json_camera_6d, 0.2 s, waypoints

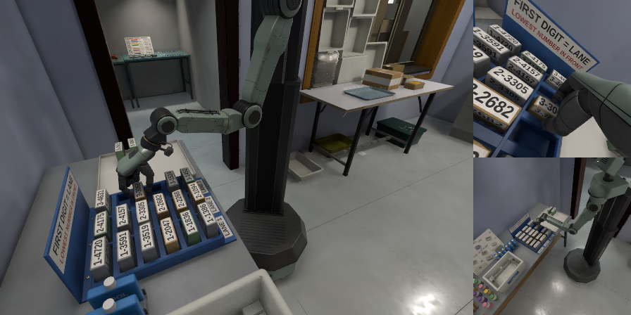R -338 115 786, -1 85 53, -90 22 -37, 23, tips 19 27 149, 19 85 150, 9 54 76, -13 51 67. Base. Camera 587, -1 -84 -54
{"arm": {"position": [-0.338, 0.115, 0.786], "rotation": [0.427, 0.484, -0.763, -0.904, 0.216, -0.369], "gripper": 0.023, "thumb": [0.019, 0.027, 0.149], "index": [0.019, 0.085, 0.150], "middle": [0.009, 0.054, 0.076], "ring": [-0.013, 0.051, 0.067]}, "base": [0.000, 0.000, 0.000]}

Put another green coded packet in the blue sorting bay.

{"arm": {"position": [-0.338, 0.114, 0.785], "rotation": [0.427, 0.484, -0.763, -0.904, 0.216, -0.369], "gripper": 0.023, "thumb": [0.019, 0.027, 0.149], "index": [0.019, 0.085, 0.150], "middle": [0.009, 0.052, 0.084], "ring": [-0.013, 0.049, 0.073]}, "base": [0.000, 0.000, 0.000]}
